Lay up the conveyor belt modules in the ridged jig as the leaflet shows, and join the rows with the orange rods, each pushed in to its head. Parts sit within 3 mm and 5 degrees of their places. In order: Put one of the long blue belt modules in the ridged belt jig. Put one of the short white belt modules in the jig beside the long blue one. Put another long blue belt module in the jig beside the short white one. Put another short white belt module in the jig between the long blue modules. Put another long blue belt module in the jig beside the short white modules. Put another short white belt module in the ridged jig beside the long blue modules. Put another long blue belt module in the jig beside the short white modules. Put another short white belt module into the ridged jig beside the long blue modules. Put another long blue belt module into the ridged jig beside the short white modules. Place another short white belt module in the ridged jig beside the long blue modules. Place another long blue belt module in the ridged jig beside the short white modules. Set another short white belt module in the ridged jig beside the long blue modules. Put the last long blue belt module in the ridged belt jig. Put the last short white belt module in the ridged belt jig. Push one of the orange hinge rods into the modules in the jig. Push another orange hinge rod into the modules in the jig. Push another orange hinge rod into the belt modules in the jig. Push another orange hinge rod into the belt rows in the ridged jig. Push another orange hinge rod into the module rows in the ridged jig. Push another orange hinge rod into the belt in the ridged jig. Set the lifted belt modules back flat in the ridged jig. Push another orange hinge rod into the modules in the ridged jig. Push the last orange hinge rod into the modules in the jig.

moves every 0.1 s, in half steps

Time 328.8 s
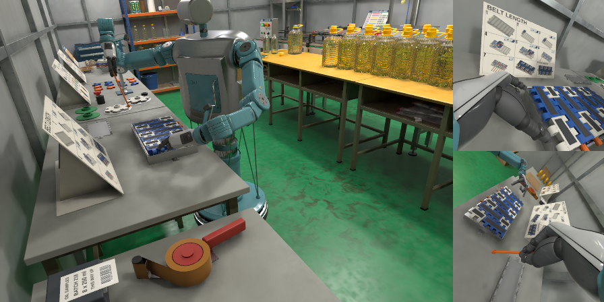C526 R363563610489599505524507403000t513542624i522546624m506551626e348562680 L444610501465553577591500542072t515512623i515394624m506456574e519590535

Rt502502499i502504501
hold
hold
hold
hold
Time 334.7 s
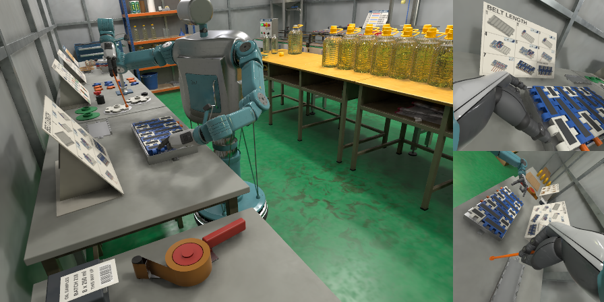C526 R363563610489599504524507403000t513542623i524546624m506552625e348562680 L444610501465553577591500542072t515512623i515394624m506456574e519590535

R503512501498500501500
R504522500497498503500
R507528501496498506500
R510534502497500508500
R512536502497500508500
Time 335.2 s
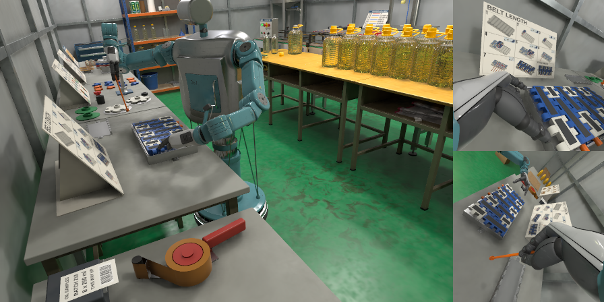C526 R364569610485599502524506403000t513542623i524546624m506552625e349564685 L444610501465553577591500542072t515512623i515394624m506456574e519590535

R511536500495500509500i502504501
R511536500495498509500
R510538502495498509500
R510538502494500507500
R509536500496500506500
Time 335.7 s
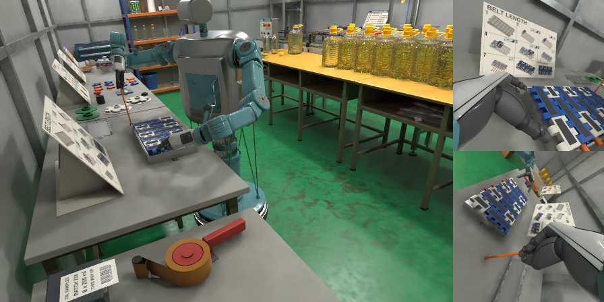C526 R367579610477597498524504403000t513542623i524546624m506552625e351564694 L444610501465553577591500542072t515512623i515394624m506456574e519590535

R509534500
R509530500
R506524499
R504516500498500501500i501504501
R502508499
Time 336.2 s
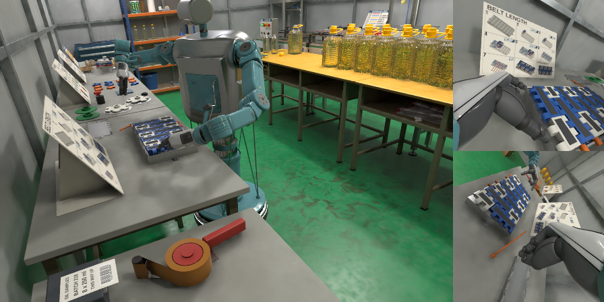C526 R369586610475597497524503403000t513542623i524546624m506552625e353564698 L444610501465553577591500542072t515512623i515394624m506456574e519590535

R500502500
hold
hold
hold
hold
hold
hold
hold
Rm500499500
hold
hold
Rm500498499
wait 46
Rm500498499
hold
hold
Rt500495501i503512503m499496496
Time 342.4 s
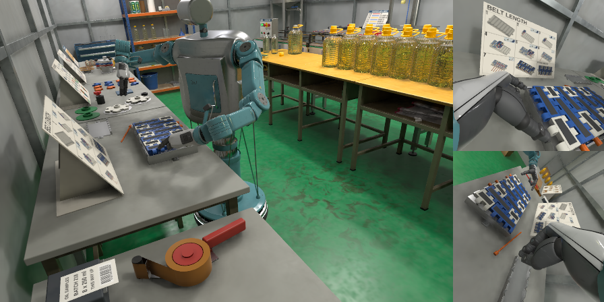C526 R369587610475597496524503403000t513542623i524547625m506552626e353563699 L444610501465553577591500542072t515512623i515394624m506456574e519590535

Rt499481503i502527505m498488482
Rt497462503i499547503m499488464
Rt497455499i494548498m500496457
Rt502464497i491535495m501504469
Rt503478496i493518495m501504487
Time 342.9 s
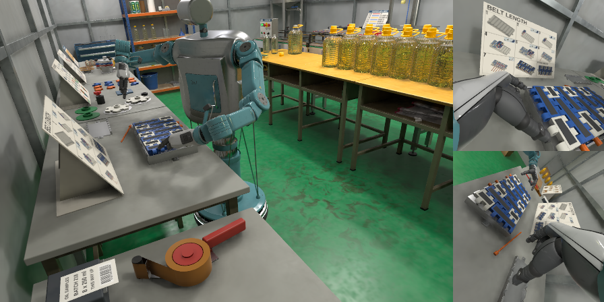C526 R369587610475597496524503403058t511497625i520599626m505542580e353563699 L444610501465553577591500542072t515512623i515394624m506456574e519590535

Rt503490497i495507497m501501496
Rt502496499m501501497
Ri499503499
hold
Rt501500500
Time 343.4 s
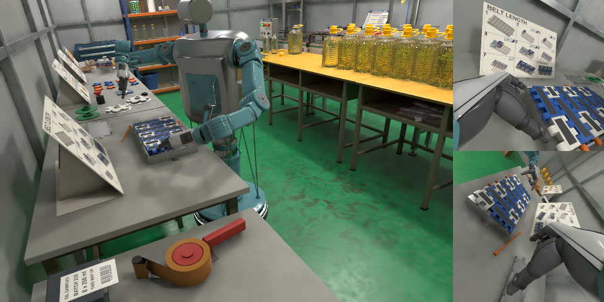C526 R369587610475597496524503403072t515487623i516604624m506544574e353563699 L444610501465553577591500542072t515512623i515394624m506456574e519590535

Rm500499500 L500498500
R500494500e499494498 L500492500e496494502
R501482502e501488497 L500482500e493484505
R501472502e504480498 L501472502e490470507
R501464502e504472498 L501462502e488458507
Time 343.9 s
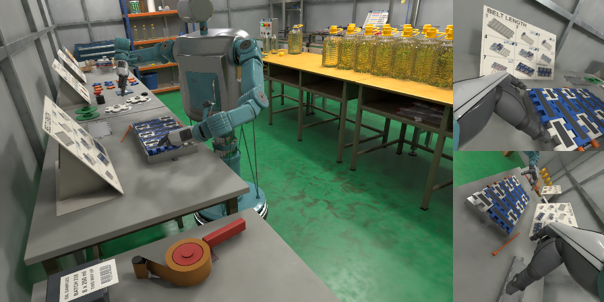C526 R369583610475597496524503403072t515487623i516606624m506543574e353561698 L444606501465553577591500542072t515512623i515394624m506456574e517587535

R500456500e503468497 L500456500e488450507
R500450500e503468492 L500448500498500501500e490448507
R500452500e504466494 L500450500e490446507
R502452499e503464497 L500454500e489444505
R500456500e503464497 L500458500e489444505
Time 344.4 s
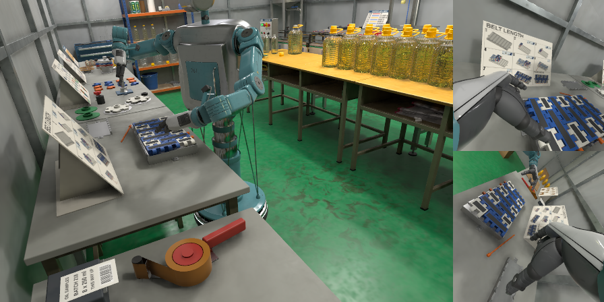C526 R369570610475597496524503403072t515487623i516606624m506543574e354552697 L444593502465553577591501542072t515512623i515394624m506456574e514573537

R500458500e504464498 L500458500e489444505
R500458500e504462500 L500458500e489442505
R500460500e504462500 L500460500e489440505
R500460500e504462500 L500460500e488440503
R500458500e504462498 L500458500e488440503
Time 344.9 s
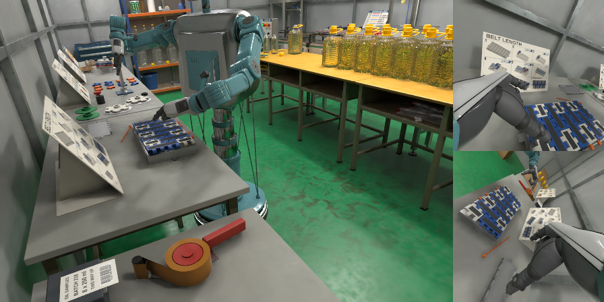C526 R369559610475597496524503403072t515487623i516606624m506543574e355542697 L444582502465553577591500542072t515512623i515394624m506456574e512557538

R500458500e504460500 L500458500e488436503
R500458500e504460500 L499456498e488432503
R500458500e504460498 L500454500e492438501
R499460498e504462498 L501454502e495444504
R499460498e504460500 L501452502e498448505
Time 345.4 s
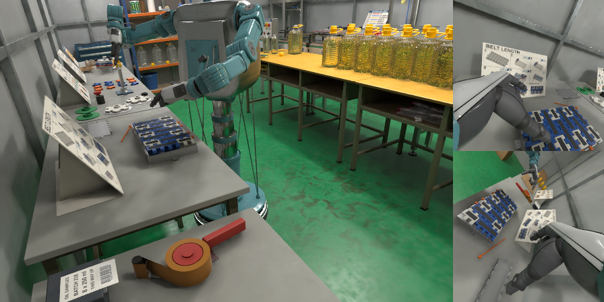C526 R369548610475597497524503403072t515487623i516606624m506543574e356531696 L444570502465553577591500542072t515512623i515394624m506456574e509541539

R500460500e504462498 L501450502498500501500e502452504
R500460500e504464498 L501450502e504456505
R500460500e504464498 L503452501498500501500e504456505
R500462500e503464501 L503454501498500501500e502454504
R500462500e503462501 L501452502e502454504
